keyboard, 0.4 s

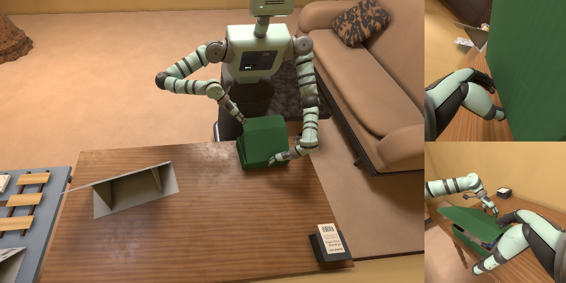R 162 771 667, 58 77 25, 36 4 -93, 81, tips 12 -10 103, 18 89 104, 3 89 105. L 353 939 472, -11 99 -2, 97 11 22, 44, tips 13 -11 105, 17 -67 105, 3 -67 105. Base. Camera 1769, 1 84 54, 100 -2 0

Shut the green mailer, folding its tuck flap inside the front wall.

R> d54 f9 w2 k3 j16
